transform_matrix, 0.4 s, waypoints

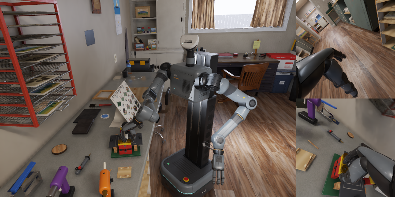R 633 65 866, 1 0 -100, 70 -72 0, 32, tips 17 23 124, 26 72 124, 6 71 125, -13 41 63. L 241 435 634, 0 0 -100, -71 -70 0, 96, tips 17 13 122, 29 -106 123, 6 -107 125, -18 -107 121. Base. Camera 1056 926 1568, -51 -76 -41, -82 57 -4
right matrix: 0.718 0.696 0.007 0.633 0.696 -0.718 0.003 0.065 0.007 0.002 -1.000 0.866; gripper: 0.032; thumb: 0.017 0.023 0.124; index: 0.026 0.072 0.124; middle: 0.006 0.071 0.125; ring: -0.013 0.041 0.063
left matrix: 0.703 -0.711 -0.002 0.241 -0.711 -0.703 -0.005 0.435 0.002 0.004 -1.000 0.634; gripper: 0.096; thumb: 0.017 0.013 0.122; index: 0.029 -0.106 0.123; middle: 0.006 -0.107 0.125; ring: -0.018 -0.107 0.121
base: 0.000 0.000 0.000

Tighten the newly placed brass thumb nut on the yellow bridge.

right matrix: 0.583 0.812 0.006 0.633 0.812 -0.583 0.005 0.066 0.007 0.002 -1.000 0.868; gripper: 0.031; thumb: 0.017 0.022 0.124; index: 0.025 0.071 0.124; middle: 0.006 0.072 0.125; ring: -0.013 0.041 0.067
left matrix: 0.703 -0.711 -0.002 0.241 -0.711 -0.703 -0.004 0.435 0.002 0.004 -1.000 0.634
